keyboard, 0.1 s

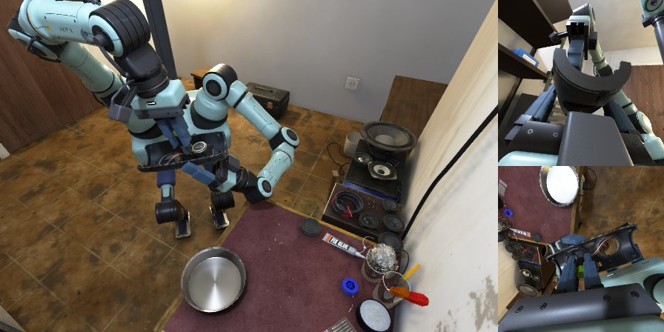R -150 319 437, 20 98 8, -97 18 18, 15. L -139 381 465, -72 -69 -7, -2 -8 100, 88. Camera 624, 0 67 74, 100 1 0

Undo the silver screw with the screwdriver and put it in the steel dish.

R> r1 i3 e12 j1 x15 L> x10
